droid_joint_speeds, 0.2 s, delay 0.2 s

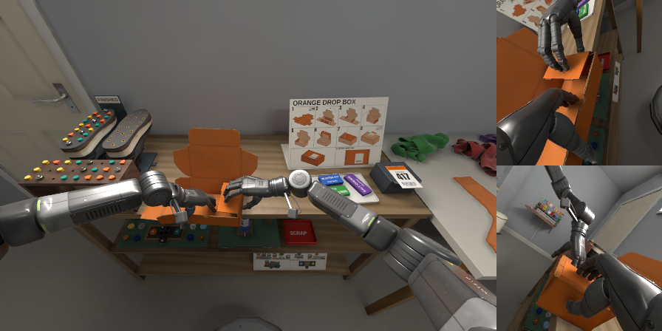R joints 48 27 -62 79 120 -44 -75, 470 41 870, 4 58 -81, 6 81 58, 57, tips 15 12 125, 21 83 126, 4 85 125, -12 83 121, -28 85 109. L joints 70 52 -91 105 67 -47 9, 443 171 824, -7 11 -99, -65 75 12, 96, tips 15 13 123, 21 -105 124, 4 -106 125, -12 -107 122, -28 -105 102. Torso joints 312. Base. Head 0 42. Camera 86 0 1408, 73 0 -69, 0 -100 0

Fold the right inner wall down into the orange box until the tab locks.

[0.00, 0.00, 0.00, 0.00, 0.00, 0.00, 0.00, 0.41, 0.000, 0.000, 0.000, 0.000, -0.003, -0.006, 0.002, -0.005, 0.001, 0.000, 0.000, 0.000, 0.000, 0.000, 0.000, 0.00, 0.00, 0.00, 0.00, 0.00, 0.00, 0.00, 0.00, 0.004, 0.005, -0.003, 0.000, 0.000, 0.000, 0.000, 0.000, 0.000, 0.000, 0.000, 0.000, 0.000, 0.000, 0.000, 0.000, 0.000, 0.000, 0.00, 0.00, 0.00]
